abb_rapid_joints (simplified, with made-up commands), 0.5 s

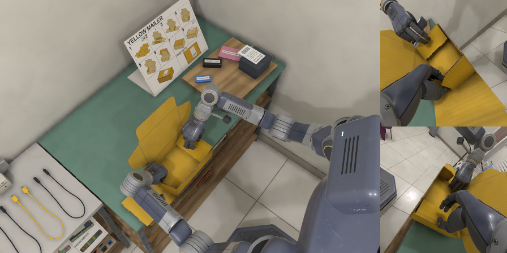R joints 20 49 -42 63 62 -89 -68, 544 -100 866, 1 -7 -100, 4 100 -7, 22, tips 16 32 122, 24 68 125, 6 68 125, -9 40 66, -21 39 60. L joints 9 42 -16 51 49 -83 -88, 571 104 797, 10 -2 -100, -3 100 -2, 0, tips 15 -46 123, 21 -61 124, 4 -60 125, -12 -60 122, -28 -60 109. Torso joints 589. Base. Camera 148 423 2039, 33 -41 -85, -78 -63 0
T_ROB_R: MoveAbsJ [20.1,49.2,-41.7,62.7,62.0,-89.4,-68.0], v10, fine, tool0;
T_ROB_R: g_MoveTo 21.7;
T_ROB_R: Set_thumb [15.9,31.7,121.7];
T_ROB_R: Set_index [23.7,68.4,125.3];
T_ROB_R: Set_middle [6.1,68.5,125.3];
T_ROB_R: Set_ring [-9.4,40.0,65.7];
T_ROB_R: Set_little [-21.3,39.0,59.6];
T_ROB_L: MoveAbsJ [8.7,42.1,-16.4,50.7,48.6,-83.3,-87.7], v10, fine, tool0;
T_ROB_L: g_MoveTo 0.0;
T_ROB_L: Set_thumb [15.1,-46.4,122.6];
T_ROB_L: Set_index [20.7,-60.7,124.1];
T_ROB_L: Set_middle [4.3,-60.2,124.8];
T_ROB_L: Set_ring [-12.1,-59.6,121.6];
T_ROB_L: Set_little [-27.7,-60.4,109.0];
Set_torso [588.7];
Set_base [0.0,0.0,0.0];

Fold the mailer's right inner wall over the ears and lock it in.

T_ROB_R: MoveAbsJ [13.2,55.2,-48.9,61.2,50.3,-94.2,-57.1], v60, fine, tool0;
T_ROB_R: g_MoveTo 59.1;
T_ROB_R: Set_thumb [14.5,-1.9,122.9];
T_ROB_R: Set_index [23.4,69.2,125.3];
T_ROB_R: Set_ring [-9.5,40.0,65.9];
T_ROB_R: Set_little [-20.9,39.2,58.9];
T_ROB_L: MoveAbsJ [8.6,41.7,-16.7,49.9,47.9,-82.7,-88.2], v20, fine, tool0;
T_ROB_L: Set_thumb [16.0,-55.3,118.6];
T_ROB_L: Set_index [20.8,-56.3,123.3];
T_ROB_L: Set_middle [4.3,-58.1,124.0];
T_ROB_L: Set_ring [-12.2,-58.5,121.3];
T_ROB_L: Set_little [-27.0,-61.2,108.9];
Set_base [-0.1,-0.2,-0.1];
